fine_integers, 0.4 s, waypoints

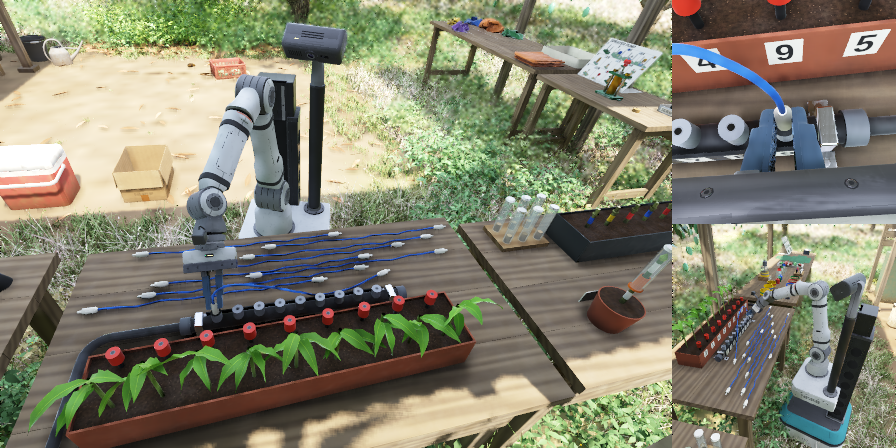R 637 -32 79, 70 16 -70, 24 -97 1, 12. Base. Camera 1111 207 726, -77 3 -64, -2 100 6
63710,-3187,7928,-28016,-3495,-11817,1227,0,0,0

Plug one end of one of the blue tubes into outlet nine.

63594,-3245,8100,-28023,-3491,-11831,2728,-8,0,0
